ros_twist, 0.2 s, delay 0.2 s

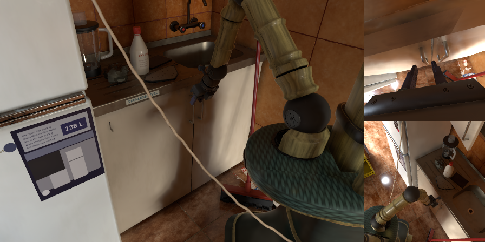R 385 -398 698, 36 -38 -85, -73 -69 0, 36. Camera 309 631 1282, 11 -82 -56, -99 -14 1

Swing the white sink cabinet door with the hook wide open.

twist: {linear: {x: 0.027, y: -0.035, z: -0.061}, angular: {x: -0.05, y: -0.08, z: 0.04}}
gripper: {position: 0.036}
